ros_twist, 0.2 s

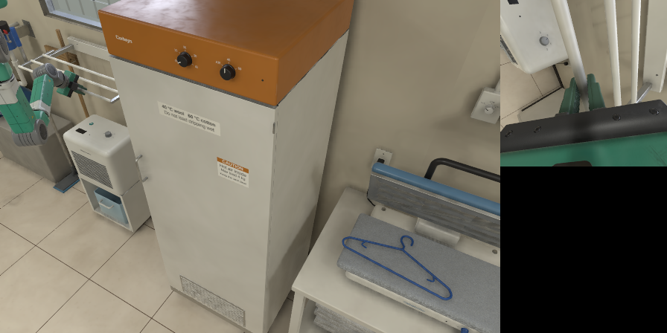R 435 226 238, 67 2 -74, 74 0 67, 14. Base. Camera -565 -1276 1232, 64 36 -68, 50 -87 0

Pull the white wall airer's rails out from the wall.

twist: {linear: {x: -0.045, y: 0.001, z: 0.000}, angular: {x: 0.00, y: 0.00, z: 0.00}}
gripper: {position: 0.000}
cmd_vel: {linear: {x: 0.000, y: 0.000}, angular: {z: 0.00}}
